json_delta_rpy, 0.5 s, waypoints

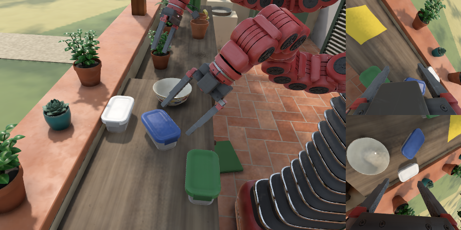R 754 1 267, 33 38 -86, 34 81 48, 80. L 656 412 267, 60 11 -79, 71 -52 47, 80. Camera 638 890 632, 5 -80 -60, -100 -9 3

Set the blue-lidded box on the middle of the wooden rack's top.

{"right": {"position": {"x": 7.8, "y": 73.5, "z": 2.4}, "rotation": {"roll": 16.4, "pitch": -3.2, "yaw": -10.2}}, "left": {"position": {"x": 7.3, "y": -86.7, "z": 4.3}, "rotation": {"roll": -22.1, "pitch": -17.4, "yaw": 25.0}}}
